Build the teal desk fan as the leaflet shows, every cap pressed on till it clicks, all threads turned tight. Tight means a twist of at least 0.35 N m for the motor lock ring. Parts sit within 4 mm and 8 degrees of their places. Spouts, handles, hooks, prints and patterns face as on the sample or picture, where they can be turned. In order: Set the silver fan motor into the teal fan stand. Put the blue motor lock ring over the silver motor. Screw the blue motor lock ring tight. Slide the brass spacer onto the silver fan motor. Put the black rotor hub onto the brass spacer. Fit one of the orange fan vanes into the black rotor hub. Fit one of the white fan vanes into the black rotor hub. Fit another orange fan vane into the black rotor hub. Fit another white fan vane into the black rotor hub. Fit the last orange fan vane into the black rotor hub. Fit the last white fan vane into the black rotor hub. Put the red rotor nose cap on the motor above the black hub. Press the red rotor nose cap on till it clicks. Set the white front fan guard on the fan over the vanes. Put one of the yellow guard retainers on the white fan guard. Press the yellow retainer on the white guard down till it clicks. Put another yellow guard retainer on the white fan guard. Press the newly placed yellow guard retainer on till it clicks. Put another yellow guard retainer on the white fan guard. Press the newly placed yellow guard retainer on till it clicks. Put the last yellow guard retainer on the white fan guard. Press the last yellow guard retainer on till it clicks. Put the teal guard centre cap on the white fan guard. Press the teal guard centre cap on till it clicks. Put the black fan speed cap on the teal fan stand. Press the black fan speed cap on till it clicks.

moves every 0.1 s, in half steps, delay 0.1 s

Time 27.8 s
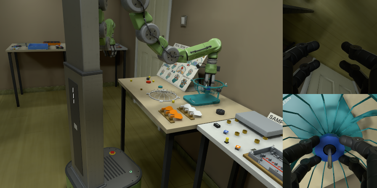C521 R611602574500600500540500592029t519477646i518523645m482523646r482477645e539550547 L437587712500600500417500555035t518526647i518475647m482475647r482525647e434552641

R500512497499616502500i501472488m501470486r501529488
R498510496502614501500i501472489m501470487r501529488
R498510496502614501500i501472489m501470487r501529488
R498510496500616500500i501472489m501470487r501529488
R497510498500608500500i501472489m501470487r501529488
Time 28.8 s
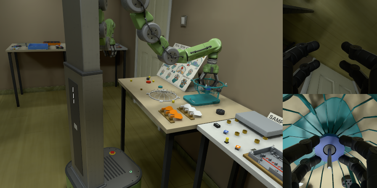C521 R611602574501600500598499482029t519477646i518523645m482522646r482476645e539551547 L437587712500600500417500555035t518526647i518475647m482475647r482525647e434552641

Rt499516494i501478492m501477491r501523492
R498508499t500505498i500492498m500492498r500508498
R498504499t500499500i500501500m500501500r500499500
R498500499t500499500m500501500r500499500
R498498499499496502500t500499500i500502500m500501500r500499500
R497496498500478500500t500499500i500502500m500502500r500499500
R497498498500454500500t500495500i500506500m500507499r500495500
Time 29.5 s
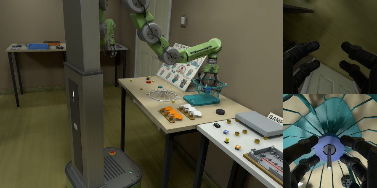C521 R611602574500600499599500485034t519474646i518525645m482525647r482474645e539551547 L437587712500600500417500555035t518526647i518475647m482475647r482525647e434552641

R498498499500422500500t499493500i500508501m500508500r500493501
R498498499500396500500t499493500i500507501m500508500r500494501
R498498499500384500500t499497500i500503501m500504500r500498501
R500500497500382500500m500501500
R500500497500382500500m500499500
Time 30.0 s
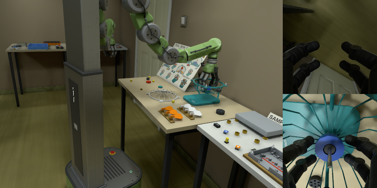C521 R611602574500600500579500561049t518467646i518533646m482533646r482468647e539550547 L437587712500600500417500555035t518526647i518475647m482475647r482525647e434552641

R500498497500382500500
R498498499500382500500
R497500498499380502500
R498498499500380500500
R498500499500382500500
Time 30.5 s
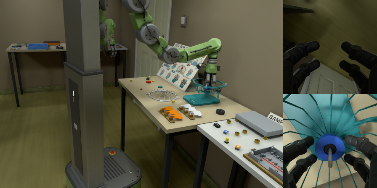C521 R611602574500600499485501599049t518467646i518532646m482532646r482468647e539549547 L437587712500600500417500555035t518526647i518475647m482475647r482525647e434552641

R498500499500382500500
R498500499500382500500e500500500
R498498499500382500500
R500498497500382500500
R500498497500382500500
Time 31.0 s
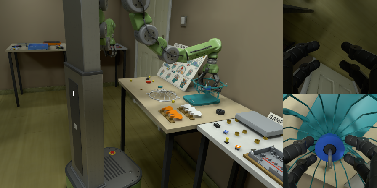C521 R611602574500600500406500535049t518467646i518532646m482532646r482468647e539549547 L437587712500600500417500555035t518526647i518475647m482475647r482525647e434552641

R498500499500380500500
R498500499500380500500
R498498499500382500500
R497498498500382500500
R497498498500382500500
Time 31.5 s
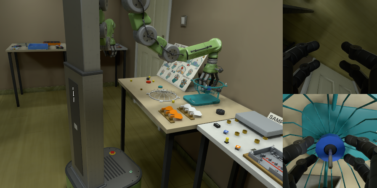C521 R611602574500600500424500435049t518467646i518532646m482532646r482468647e539547547 L437587712500600500417500555035t518526647i518475647m482475647r482525647e434552641

R500498497500382500500
R500498497500382500500e503496500
R498500499502382501500
R498500499502380501500
R500498497501380498500
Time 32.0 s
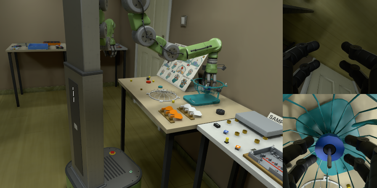C521 R611602574499600500520500402049t518467646i518532646m482532646r482468647e539545547 L437587712500600500417500555035t518526647i518475647m482475647r482525647e434553641

R500498497501390498500
R498498499500430500500
R498500499500472500500
hold
hold
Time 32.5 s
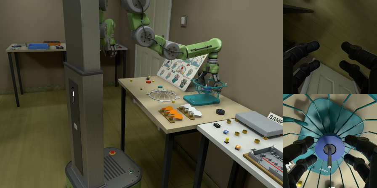C521 R611602574500600500575500433049t518467646i518532646m482532646r482468647e538544547 L437587712500600500417500555035t518526647i518475647m482475647r482525647e434553641

R498500499t500502500i500497500m500498500r500503500
Rt500507500i500492500m500492500r500505500
Rt500510500i500495500m500490500r500505500
Rt500504500i500495500m500495500r500505500
R500500497t500499500i500495500m500501500r500505500
R500500497500504500500t500504499i500495499m500494499r500505499
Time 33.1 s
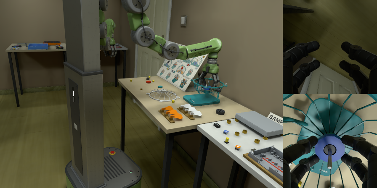C521 R611602574500600500574500433038t518472647i518526647m482528647r482474647e538544547 L437587712500600500417500555035t518526647i518475647m482475647r482525647e434553641

R498504499500522500500t500514496i500484495m500481494r500517495
R498506499500546500500t500523492i500473489m500469488r500528488
R498508499500578500500t500523491i500470487m500467486r500531486
R500510497500604500500r500530487
R500510497500616500500r500529488
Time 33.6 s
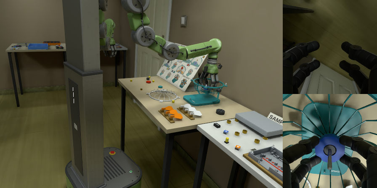C521 R611603574500600500532500405030t519477645i518523645m482524646r482477645e539545547 L437587712500600500417500555035t518526647i518475647m482475647r482525647e434553641

R500510497502620501500
R500510497502620501500
R500510497499620502500
R498510499499620502500
R498510499500620500500
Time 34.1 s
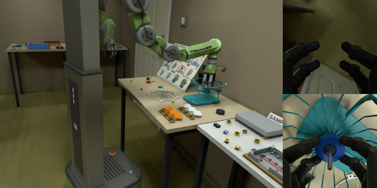C521 R611603574500600500433500426030t519477645i518523645m482524646r482477645e539547547 L437587712500600500417500555035t518526647i518475647m482475647r482525647e434553641

R497510498500620500500
R500510497500620500500
R500510497502620501500
R498510499500618500500
R498510499500620500500
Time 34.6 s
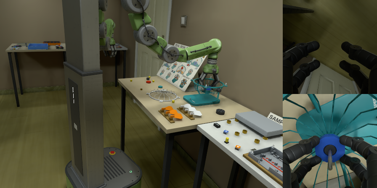C521 R611603574500600500402500522030t519477645i518523645m482524646r482477645e539549547 L437587712500600500417500555035t518526647i518475647m482475647r482525647e434553641

R498510499500620500500
R500510497500620500500
R500510497500620500500
R500510497500620500500
R500510497500618500500
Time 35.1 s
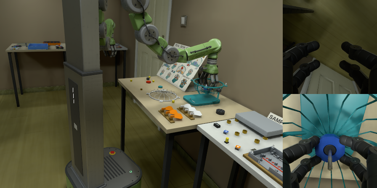C521 R610603574500600500472500596030t519477645i518523645m482524646r482477645e539550547 L437587712500600500417500555035t518526647i518475647m482475647r482525647e434553641

R500510497500620500500
R500510497500620500500
R500510497500620500500
R500510497500620500500
R500510497502618501500
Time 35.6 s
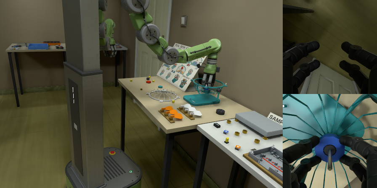C521 R611603574500600500570500571030t519477645i518523645m482523646r482477645e539551547 L437587712500600500417500555035t518526647i518475647m482475647r482525647e434553641

R500510497502620501500
R500510497500620500500
R498510499500612500500
R498510499500572500500
hold
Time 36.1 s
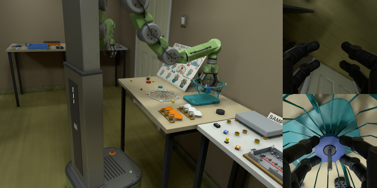C521 R611603574500600500599500486030t519477645i518523645m482524646r482477645e539552547 L437587712500600500417500555035t518526647i518475647m482475647r482525647e434553641

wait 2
R500506497t500510497i501485496m501484495r501515496
R500502497t500499500i500499500m500499500r500501500
R500498497i500501500m500501500r500499500
R498496499500498500500t500499500i500502500m500501500r500499500
R498496499500480500500t500499500i500502500m500501500r500499500
